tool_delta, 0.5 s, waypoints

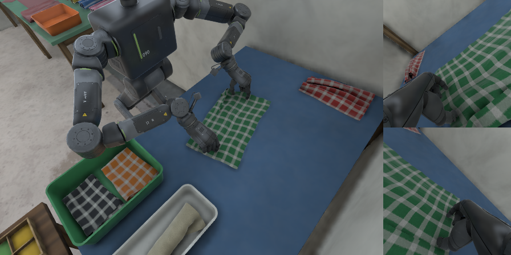R -20 725 462, 0 100 0, 83 0 -55, 35, tips 15 13 125, 15 82 125, 7 44 74, -10 40 66, -21 39 59. L 148 725 739, 1 100 -1, -84 1 54, 35, tips 14 -12 124, 15 -81 126, 7 -43 74, -10 -41 66, -21 -39 59. Base. Camera 740, -9 79 61, 99 12 0

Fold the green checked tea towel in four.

R500500502500500500493t500505499i500495500m500500500r500500500l500500500 L499500502500500500481t501495501i500507500m500500500r500500500l500500500 B500500500
